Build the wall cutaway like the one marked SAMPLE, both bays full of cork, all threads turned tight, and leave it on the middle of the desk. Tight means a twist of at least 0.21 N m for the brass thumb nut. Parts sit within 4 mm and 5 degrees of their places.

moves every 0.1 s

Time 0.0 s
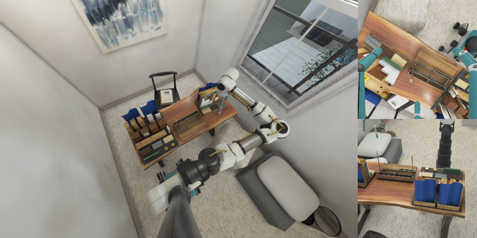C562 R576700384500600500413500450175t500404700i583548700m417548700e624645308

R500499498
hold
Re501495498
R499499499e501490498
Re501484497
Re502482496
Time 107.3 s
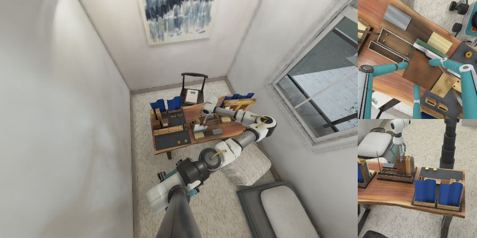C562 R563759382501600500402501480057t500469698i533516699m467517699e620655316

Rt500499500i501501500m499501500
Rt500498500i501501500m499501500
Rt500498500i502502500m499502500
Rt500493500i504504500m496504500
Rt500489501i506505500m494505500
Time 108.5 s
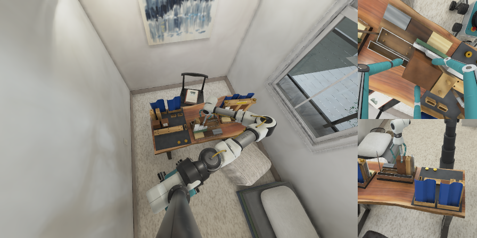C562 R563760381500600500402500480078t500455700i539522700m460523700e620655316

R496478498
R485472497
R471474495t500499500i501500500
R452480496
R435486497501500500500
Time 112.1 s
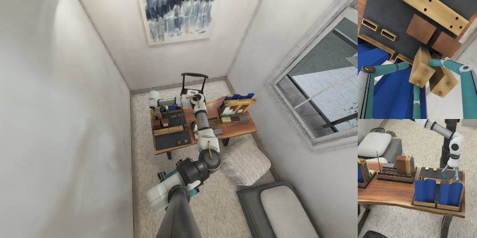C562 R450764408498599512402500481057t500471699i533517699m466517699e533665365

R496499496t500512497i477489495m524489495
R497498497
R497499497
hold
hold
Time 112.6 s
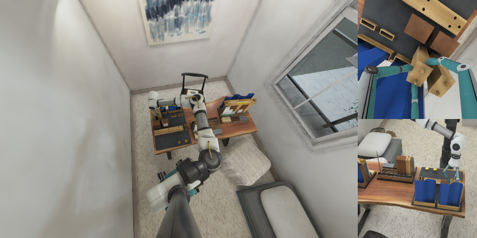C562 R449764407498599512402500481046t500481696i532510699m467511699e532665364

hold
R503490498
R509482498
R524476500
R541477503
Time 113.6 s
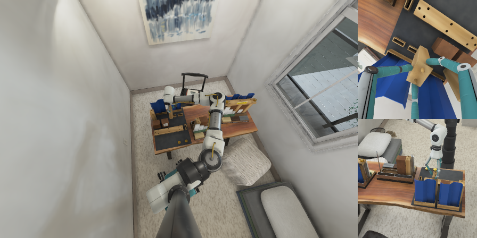C562 R484753410497599512402500481046t500481696i532511699m467511699e563658362

R584489497499500500500e570493474
R584490495e567494470
R585490494e564495466
R585490493m524495495
R585490492
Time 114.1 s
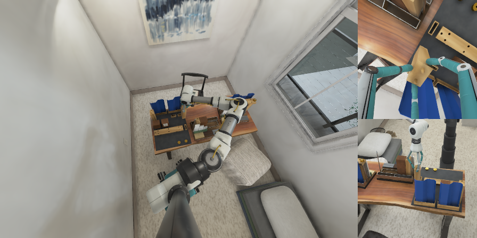C562 R519750408497599512402499481046t500481696i532511699m467511699e591656348

R585491491
R585490492500500500500
R584490491
R584491491t500501500
R581492487499500500500
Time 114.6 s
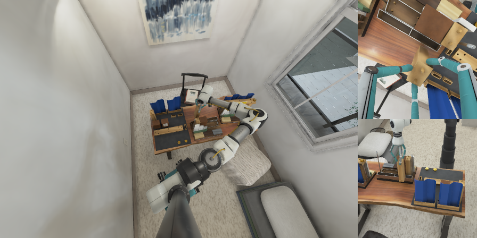C562 R554747405496599511402499481046t500481696i532510699m467511699e612655328

R576493483e531500453
R563494475e527502453
R549496467e525503454
R532499459e522501455
R519503455e518501459
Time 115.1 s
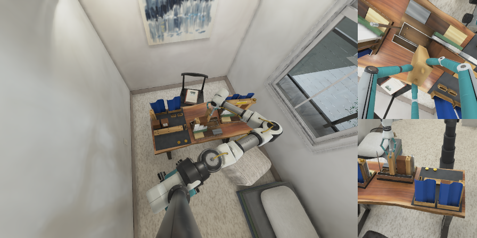C562 R577746393496599511402498481046t500481696i532510699m467511699e623654308

R509508461
R503512471
R501510484
R500505493
hold
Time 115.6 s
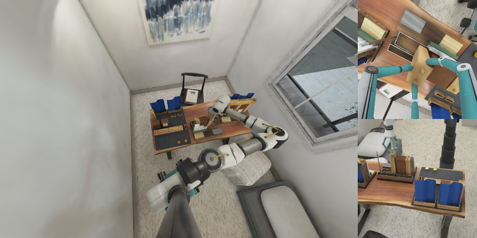C562 R579750385496599511402498481046t500481696i532510699m467511699e627654300

hold
hold
hold
hold
R499498499
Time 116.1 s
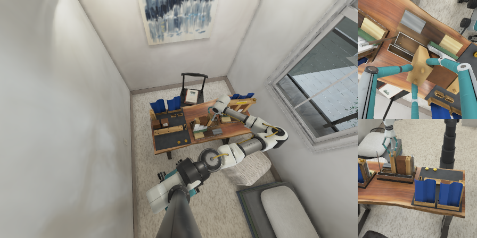C562 R579750385496599511402498481046t500481696i532510699m467511699e627654300

hold
hold
R495498498
R492499497
R491502497500500499500
R492507497
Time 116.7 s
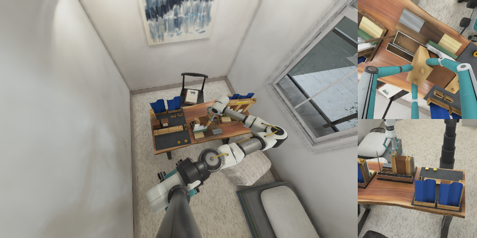C562 R576750384497599510402499481046t500481696i532511699m467511699e627654301

R495514497
R496517497
R497513498
R498506499
hold
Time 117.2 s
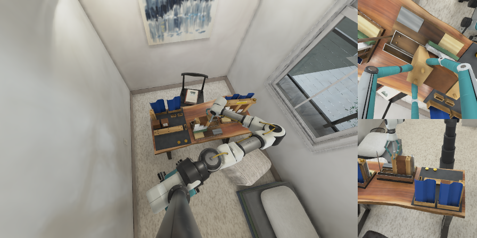C562 R575756384497599510402499481046t500481696i532510699m467511699e626654303

hold
hold
R500505497
R500511497i483496496m517496496
R500511497t500501500i494499499m506499499
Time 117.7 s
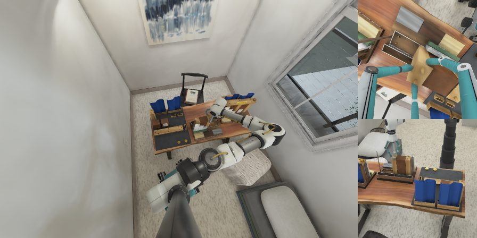C562 R575759384497599510402499481046t500481696i533510699m467511699e626654304

R500506498t500499500i500501500m499500500
Rt500498500i501501500m499501500
Rt500497500i501501500m499501500
Rt500497500i502501500m499502500
Rt500492501i504504500m496504500
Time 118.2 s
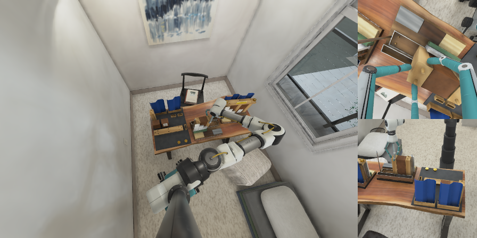C562 R576760384497599510402499481053t500477696i535512699m464513699e625654304

Rt500482502i507509500m493510500
Rt500481502i506510500m493510500
Rt500487501i502507500m498506500
Rt500494501i499502500m502502500
hold
hold
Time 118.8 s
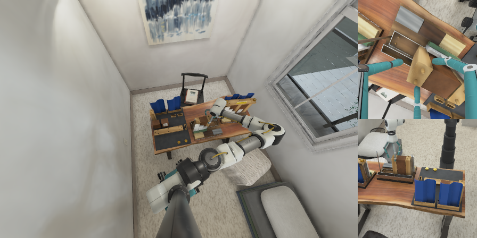C562 R576760384497599510402499481078t500455699i540522699m460523699e625654304

Ri499500500
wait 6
R499488498
R498479498
R492472498
R482473496500500499500t500499500i500501500
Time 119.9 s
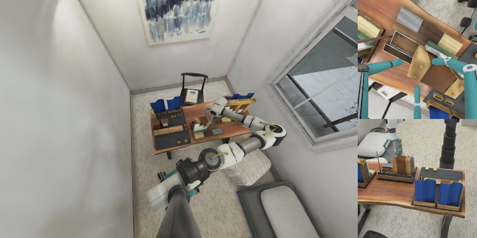C562 R574754384497599511402499481078t500455699i540522699m460523699e626653303

R466478495500500498500
R449483494
R436489493499500497500
R427494494499500496500
R423499495499500496500
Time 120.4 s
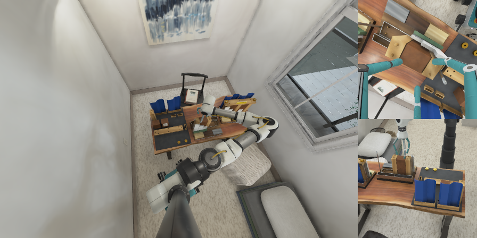C562 R552748382501600510402503481079t500454699i539523699m460523699e621654315

R422503498499500495500
R423508501498501495500
R424513504498501495500e442503564
R424519506498500495500e435503561
R424521508499500495500e430502556
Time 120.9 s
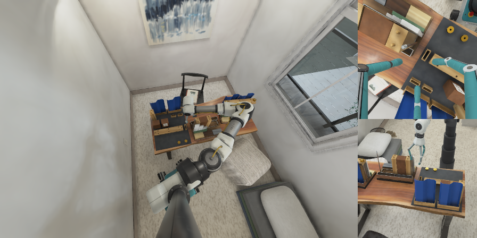C562 R521754383509599507402510482079t500454699i539523699m460523699e599657342

R423524508499500495500
R423524508499500495500
R423526508499500495500
R424526507499500496500
R425527507500500496500
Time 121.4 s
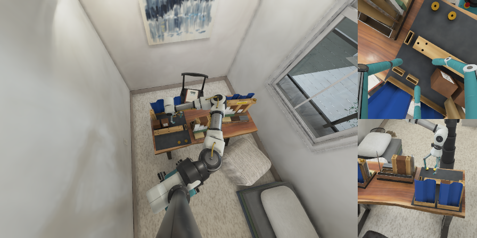C562 R490765387517598505403517481079t500454699i539523699m460523699e565662361

R428528507500500497500e420519513
R435528506500500497500e424518507
R446528505500500498500
R462526503
R477523501
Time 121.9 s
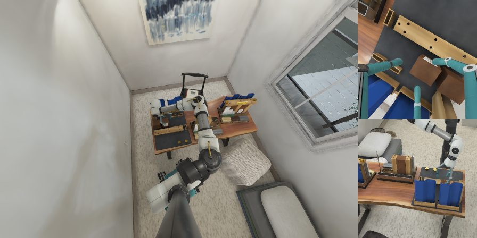C562 R468777390521598504404521482079t500454699i539523699m460523699e536669364

R489514501
hold
R499501499
hold
hold
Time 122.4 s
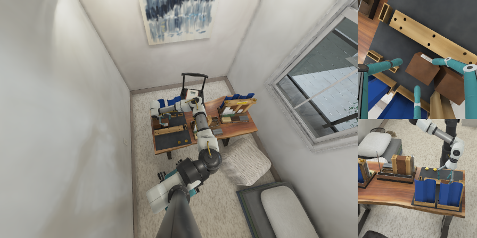C562 R466780391520598504404521481079t500454699i539523699m460523699e533672363

hold
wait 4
R500507498
R500516498500501499500t500503500i498498500m502499500
R501522498t500508500i493496500m507496500
R500521499t500501500i499499500m501499500
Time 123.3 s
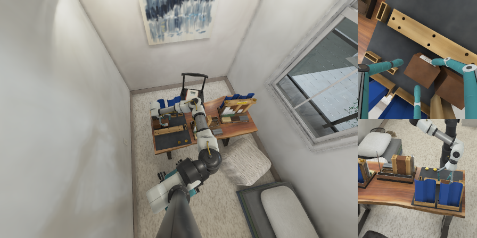C562 R466784390521598504404521482072t500458699i537521699m462522699e531675363

R500514499t500505499i493496499m507496499
Rt500502500i498499500m502499500
Rt500504501i496498501m504498501
Rt500504501i501501501m499501501
Rt500504499i494497499m506497499
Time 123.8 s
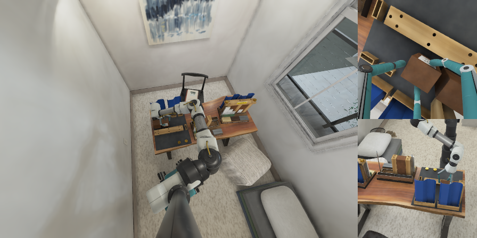C562 R466788391521598504404521482065t500463700i535519700m465520700e530677362

Rt500509498i486492497m514492497
Rt500514496i478488494m522488494
Ri479489495
R502494499m521490495
R505486499t500511498i479491495
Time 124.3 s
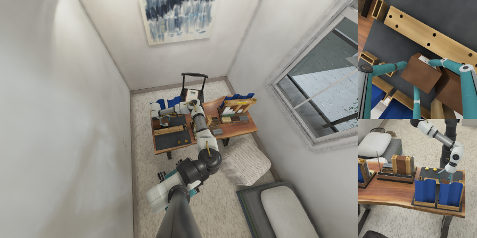C562 R467788390521598504404521482058t500468698i533517699m467517699e531677362

R515478501m521490495
R530473504i478491495e533481505
R548472507e548479504
R563474510e559478501
R574477512i478492495m522491495e567481496
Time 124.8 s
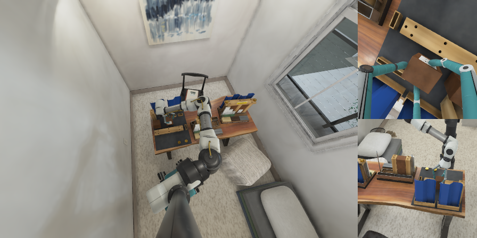C562 R481779393521598504404521482057t500469698i533517699m467517699e546670364

R578479512e569482491
R579480513e569484486
R579480512500499500500e567484482
R579480512e564487478
R579480512t500509498m523492495e559486476
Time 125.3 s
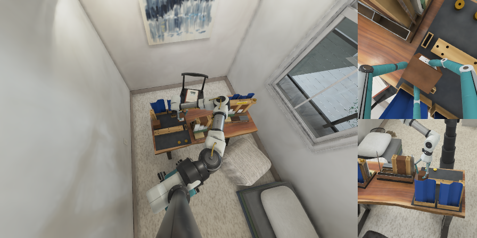C562 R513771398520598504404521482057t500469698i532517699m467517699e574662357

R580481512
R580482513
R579481512
R579481512i477493495
R579481511
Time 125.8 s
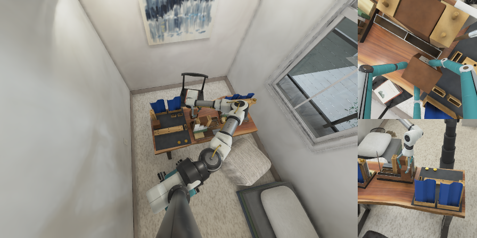C562 R546764404520598504404521481057t500469698i533517699m467518699e596658344

R580482511
R578483509
R576486506
R569491500500499500500m524493495
R559498491
